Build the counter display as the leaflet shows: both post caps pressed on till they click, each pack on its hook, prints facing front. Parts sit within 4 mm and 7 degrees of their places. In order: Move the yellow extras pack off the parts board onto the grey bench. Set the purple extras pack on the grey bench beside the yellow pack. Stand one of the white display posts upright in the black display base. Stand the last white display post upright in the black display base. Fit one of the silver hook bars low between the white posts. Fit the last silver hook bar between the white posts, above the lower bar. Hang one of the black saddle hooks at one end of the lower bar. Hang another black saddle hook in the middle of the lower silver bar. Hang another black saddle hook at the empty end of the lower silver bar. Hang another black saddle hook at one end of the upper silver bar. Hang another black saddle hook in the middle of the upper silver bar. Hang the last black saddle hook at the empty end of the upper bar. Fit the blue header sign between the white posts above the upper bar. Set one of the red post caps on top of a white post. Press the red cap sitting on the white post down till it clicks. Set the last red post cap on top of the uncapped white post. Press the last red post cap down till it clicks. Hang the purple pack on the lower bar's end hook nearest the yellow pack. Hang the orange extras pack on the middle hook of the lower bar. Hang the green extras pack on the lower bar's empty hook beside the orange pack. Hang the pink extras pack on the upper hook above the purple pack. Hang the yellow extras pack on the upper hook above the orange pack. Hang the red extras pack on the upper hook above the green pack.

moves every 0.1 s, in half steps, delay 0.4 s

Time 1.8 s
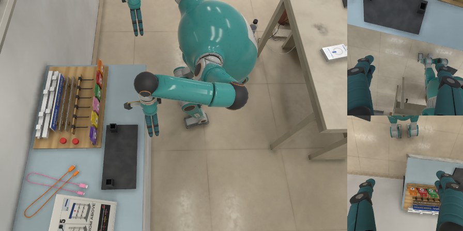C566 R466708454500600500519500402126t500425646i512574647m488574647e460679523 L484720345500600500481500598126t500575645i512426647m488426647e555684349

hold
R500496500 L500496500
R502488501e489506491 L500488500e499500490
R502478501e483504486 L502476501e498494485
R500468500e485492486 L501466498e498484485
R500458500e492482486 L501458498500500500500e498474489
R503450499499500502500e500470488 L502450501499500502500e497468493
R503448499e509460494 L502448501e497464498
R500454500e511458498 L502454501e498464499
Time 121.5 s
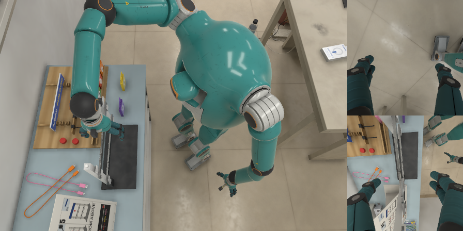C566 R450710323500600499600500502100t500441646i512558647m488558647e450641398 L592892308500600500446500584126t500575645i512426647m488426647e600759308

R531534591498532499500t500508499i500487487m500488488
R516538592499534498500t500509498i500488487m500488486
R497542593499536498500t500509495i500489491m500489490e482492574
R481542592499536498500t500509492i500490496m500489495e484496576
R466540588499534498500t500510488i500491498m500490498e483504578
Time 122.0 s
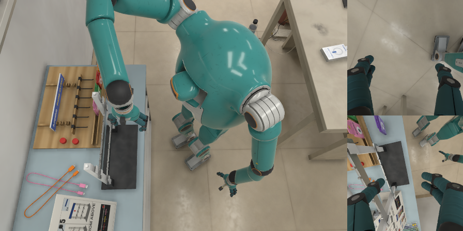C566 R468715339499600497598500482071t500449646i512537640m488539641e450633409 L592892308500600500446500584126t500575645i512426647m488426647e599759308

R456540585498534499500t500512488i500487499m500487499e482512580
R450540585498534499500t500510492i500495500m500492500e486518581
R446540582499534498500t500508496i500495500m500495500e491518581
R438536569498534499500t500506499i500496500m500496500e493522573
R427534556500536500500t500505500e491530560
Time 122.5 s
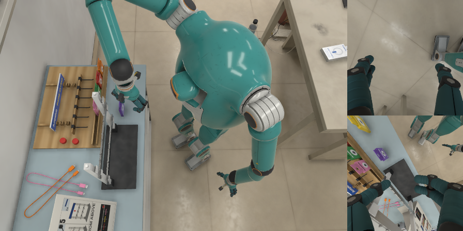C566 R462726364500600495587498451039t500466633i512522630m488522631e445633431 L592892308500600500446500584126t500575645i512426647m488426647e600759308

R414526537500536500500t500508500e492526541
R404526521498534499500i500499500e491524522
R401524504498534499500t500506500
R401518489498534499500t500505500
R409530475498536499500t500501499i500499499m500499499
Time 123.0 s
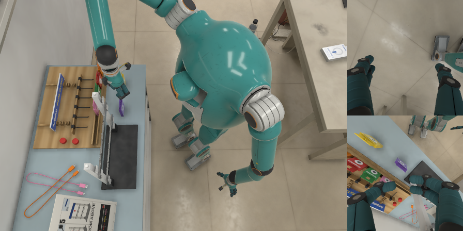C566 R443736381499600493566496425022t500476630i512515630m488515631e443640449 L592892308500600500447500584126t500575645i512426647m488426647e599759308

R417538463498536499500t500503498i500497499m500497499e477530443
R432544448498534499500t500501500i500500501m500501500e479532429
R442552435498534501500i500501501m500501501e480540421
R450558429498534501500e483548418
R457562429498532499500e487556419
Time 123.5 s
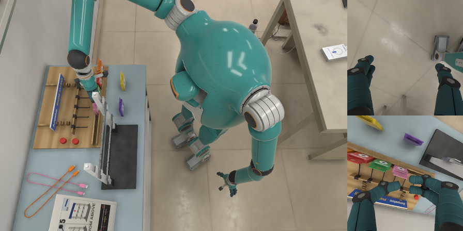C566 R417744376499600492538493408015t500482629i512514630m488514630e437648443 L592892308500600500446500584126t500575645i512426647m488426647e599759308

R464566437498526501500e492560429
R476576455498520501500e494562442
R487572475498512501500e497554462
R495558490e498542479
R497532497
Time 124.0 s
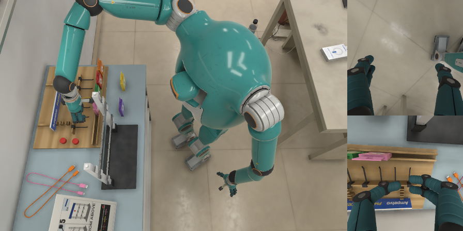C566 R404760359497600492509492401014t500483629i512515631m488515631e433662421 L592892308500600500446500584126t500575645i512426647m488426647e600759308

hold
hold
R502500501
hold
hold
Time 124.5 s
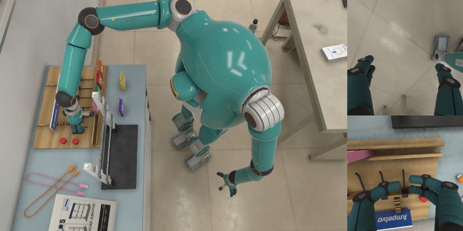C566 R402772355496600491503491400014t500483629i512515631m488515631e433671415 L592892308500600500447500584126t500575645i512426647m488426647e599759308

hold
R498518499
R496536501500502500500
R498540501
R498532501
R500518500
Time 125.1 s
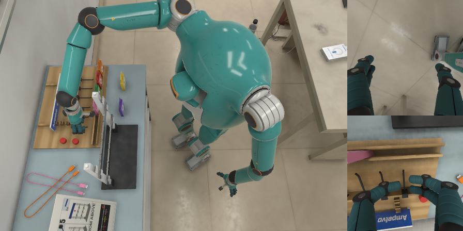C566 R402772355496599491503491400014t500483629i512515631m488515631e433672415 L592892308500600500446500584126t500575645i512426647m488426647e599759308

hold
R501500498
hold
Rt500504500i500496500m500495500
Rt500505500i500495500
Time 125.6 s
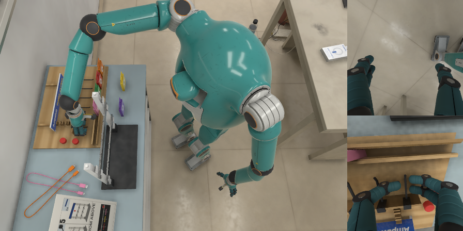C566 R402780355496600491503491400014t500483629i512515631m488515631e433678414 L592892308500600500446500584126t500575645i512426647m488426647e599759308

Rt500505500i500495500m500494500
Rt500504500i500495500m500494500
Rt500503500i500495500m500494500
Rt500504500i500495500m500495499
Rt500502498i500497498m500497497
Rt500509493i500492495m500491494
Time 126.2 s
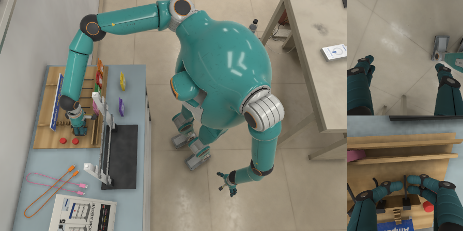C566 R402780355496600491503491400005t500488629i512511631m488510631e433678414 L592892308500600500446500584126t500575645i512426647m488426647e599759308

Rt500516487i500487490m500486490
Rt500517486i500486490m500484489
Rt500516489i500486491m500485490
Rt500514491i500489494m500487493
Rt500512493i500490495m500489495
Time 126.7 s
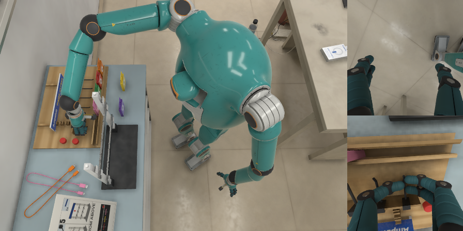C566 R402780355496600491503491400000t500491628i512507630m488506630e433678414 L592892308500600500446500584126t500575645i512426647m488426647e599759308

Rt500510494i500492496m500491496
Rt500507496i500494497m500493497
R500502500t500505497i500496498m500495498
R500490500t500503498i500498499m500497499
R500476500t500501499i500499500m500498500
R500460500e501466504
R501448502
R507432511t500503498
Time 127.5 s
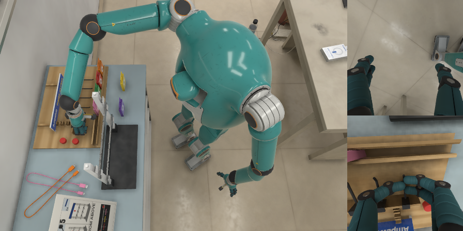C566 R402780355496600491503491400000t500491629i512505630m488505630e432677414 L592892308500600500446500584126t500575645i512426647m488426647e599759308

R517418522
R532418541e510422551
R546426555502500501500
R556434558e516434574
R563442556500500500500e516450580
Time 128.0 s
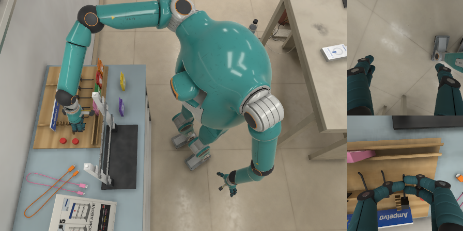C566 R403766357496599491503491400000t500491629i512506630m488505631e433664420 L592892308500600500446500584126t500575645i512426647m488426647e600759308

R574452547e518458566
R587462536e521462550
R598480527502500501500e514480538
R602488516e510486522
R603496512e508486500
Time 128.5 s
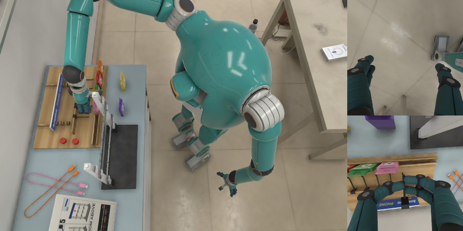C566 R417747371494599490503490400000t500491629i512506630m488505631e437647439 L592892308500600500447500584126t500575645i512426647m488426647e600759308

R603496504e509478484
R597500483500500500500e505482454
R584498456e506482425
R557500427e505492406
R528502406e507502400
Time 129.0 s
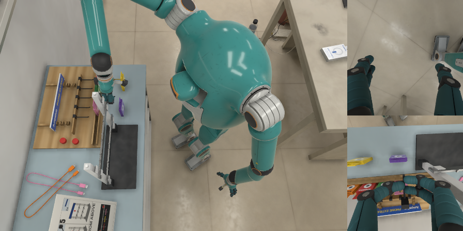C566 R444742377494599491503491400000t500491629i512506630m488505631e441641443 L592892308500600500447500584126t500575645i512426647m488426647e599759308

R511502395500500500500
R502504394
R498500393
R497502397
R499502398e521528423
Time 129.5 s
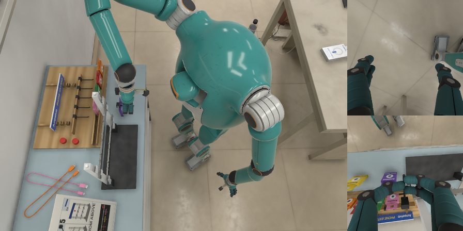C566 R460742360493599491503492400000t500491629i512506630m488505631e443640418 L592892308500600500446500584126t500575645i512426647m488426647e600759308

R500504396e527530423
R498502393e529536423
R497504397e530542428
R489504405
R481502417
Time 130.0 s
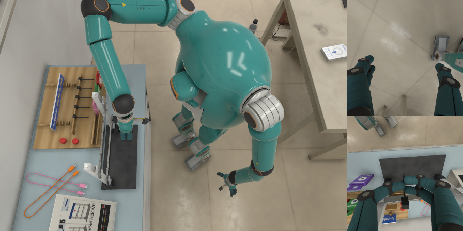C566 R460743331493599492503492400000t500491629i512506630m488505631e448648396 L592892308500600500446500584126t500575645i512426647m488426647e599759308

R471508452
R466510481498498499500
R475506499
R489502501498500499500
hold
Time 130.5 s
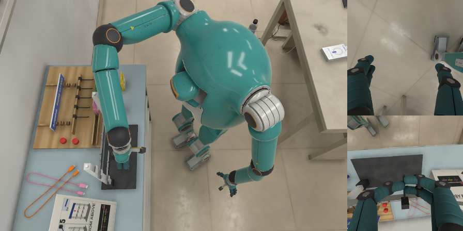C566 R458744306493599492503492400000t500491629i512506630m488505631e455660380 L592892308500600500446500584126t500575645i512426647m488426647e599759308

hold
hold
hold
R502502499
R506504495501496496500
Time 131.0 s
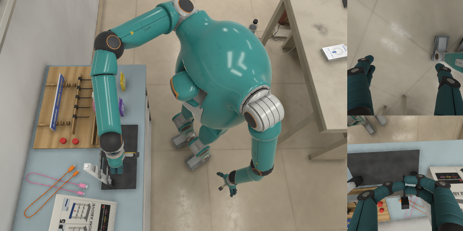C566 R453745305494599491504491400000t500491629i512506630m488505631e453662380 L592892308500600500446500584126t500575645i512426647m488426647e599759308

R504506495
R501508496501498496500
R501508498
R500510500
R499510502
R499510502
R500510500499500498500t500505497i500497498
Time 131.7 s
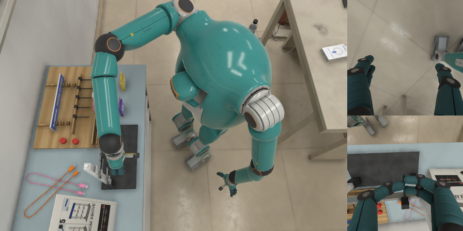C566 R454747304497600492505492400000t500491629i512506630m488505631e454664379 L592892308500600500446500584126t500575645i512426647m488426647e599759308

R501510498
R500508500
R500508500t500506496i500496498m500497499
R500508500
Rt500507495i500495497m500496498
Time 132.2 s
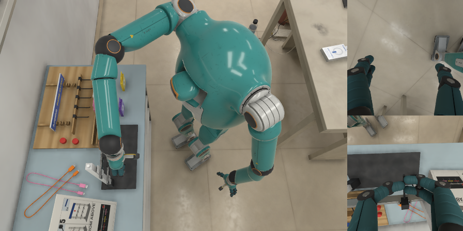C566 R454750304498600491505491401000t500491629i512506630m488505631e453666380 L592892308500600500446500584126t500575645i512426647m488426647e599759308

hold
hold
Rt500504498i500497499m500497499
Rt500500501i500500501m500499500
Rt500498500i500502500m500502500
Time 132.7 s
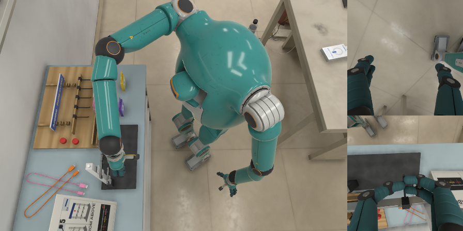C566 R454751304498600491505491401000t500491629i512506630m488505631e453667379 L592892308500600500446500584126t500575645i512426647m488426647e599759308

Rt500497500i500503500m500503500
Rt500496499i500505499m500505499
Rt500493500i500508500m500510500
Rt500495500i500507500m500508500
hold
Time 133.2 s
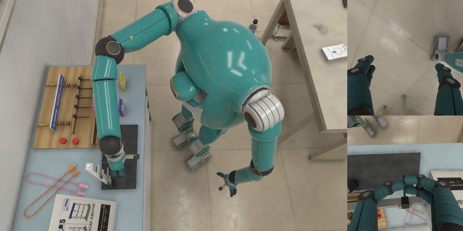C566 R454751304498600491505491401000t500489630i512507631m488506631e453667379 L592892308500600500446500584126t500575645i512426647m488426647e599759308

Ri500503500
hold
hold
hold
R504480501t500501500e504482501
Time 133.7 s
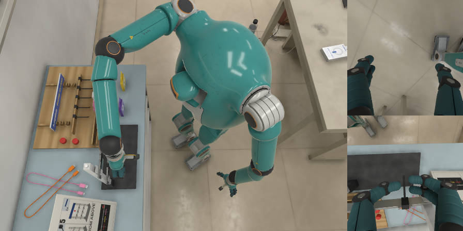C566 R454751304498600491505491401015t500483629i512515630m488515631e453667379 L592892308500600500446500584126t500575645i512426647m488426647e599759308

R514462502i500499500e505468504
R540462512e504460507
R560482530e500458515
R542490561
R511496591
R492500604
R491502606e469462576
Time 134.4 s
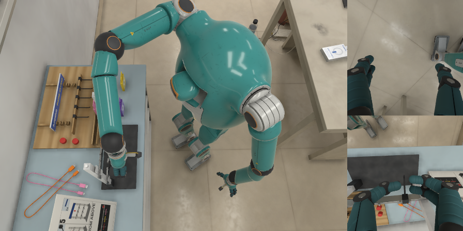C566 R460745306498600491505491401014t500484629i512515630m488515631e454659381 L592892308500600500447500584126t500575645i512426647m488426647e599759308

R491500606e475462576
R492498604502502501500e477468579
R491502606e479476579
R491500606e484476583
R490502603e487482586
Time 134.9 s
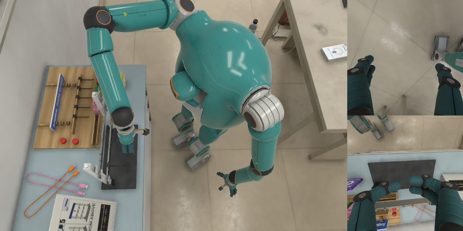C566 R462744331497599490505490401014t500484629i512515630m488515631e445647401 L592892308500600500447500584126t500575645i512426647m488426647e599759308

R486502602e490488591
R470498595e491496600
R450498585502500501500e496502599
R425496563e498510585
R408492537e500512563
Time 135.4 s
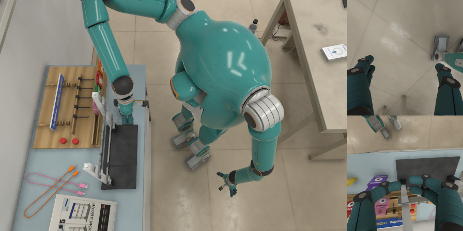C566 R460745360497600491504491401014t500484629i512515630m488515631e440642425 L592892308500600500446500584126t500575645i512426647m488426647e599759308

R398494520e496518541
R397490509e495518524
R398498505e491520508
R396502500e490520497
R402520492499502502500
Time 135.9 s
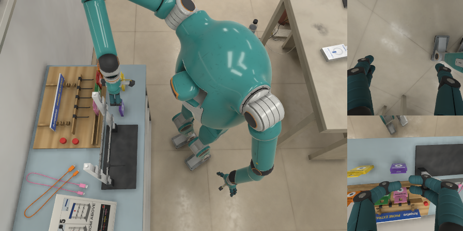C566 R441743377497600491504491400014t500484629i512515630m488515631e440644446 L592892308500600500447500584126t500575645i512426647m488426647e599759308

R412540480
R428564468
R446574463
R462584466e482556440
R474588474
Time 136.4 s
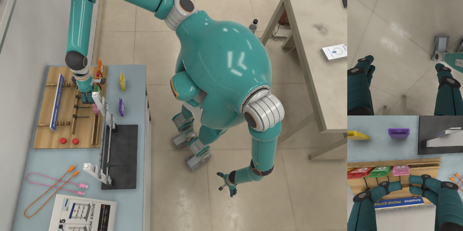C566 R413745377497600491503491400014t500484629i512515630m488515631e435653443 L592892308500600500446500584126t500575645i512426647m488426647e599759308

R486576485
R493558494
R498534499
R502512501
hold
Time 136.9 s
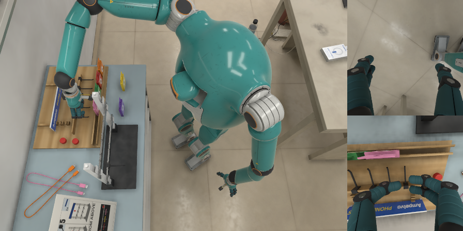C566 R402767369497600491503491400014t500484629i512515630m488515631e431669429 L592892308500600500446500584126t500575645i512426647m488426647e600759308

hold
hold
R500514500
R501530498501502502500
R501536498
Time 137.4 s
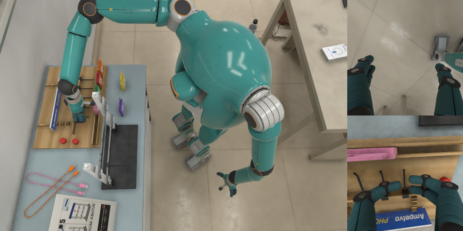C566 R401773368497600491504491400014t500484629i512515630m488515631e431671428 L592892308500600500446500584126t500575645i512426647m488426647e599759308

R501530498e500514487
R500518500e500506492
hold
hold
R500500500
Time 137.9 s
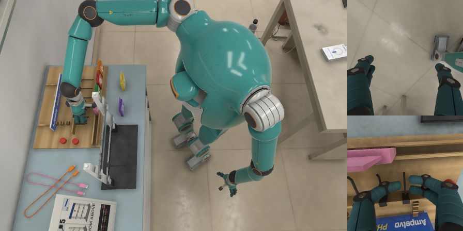C566 R401779368495600492503492400014t500484629i512515630m488515631e430675426 L592892308500600500447500584126t500575645i512426647m488426647e600759308

Rt500504500i500496500m500496500
Rt500505500i500495500m500495500
Rm500495500
Rt500504500i500495500m500495500
Rt500503500i500495500m500495500
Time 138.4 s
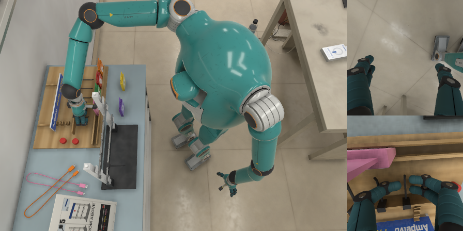C566 R401780368495600491503492400013t500485629i512514630m488515631e430675426 L592892308500600500446500584126t500575645i512426647m488426647e600759308

Rt500503500i500495500m500495500
Rt500499500i500500499m500499500
Rt500506495i500495496m500495496
Rt500513489i500489492m500489492
Rt500518485i500486490m500485489
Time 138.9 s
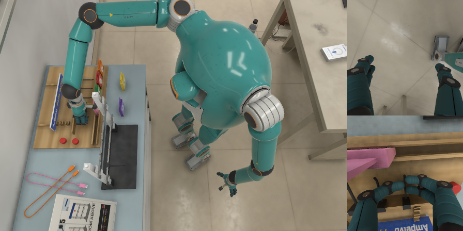C566 R401780368495600491503492400000t500490630i512507631m488508631e430675426 L592892308500600500446500584126t500575645i512426647m488426647e600759308

Rt500515489i500487493m500487492
R500498500t500517488i500486492m500486492
R500488500
R500474500i500485491m500485491
R500458500t500517487i500485490m500485490
R502448501
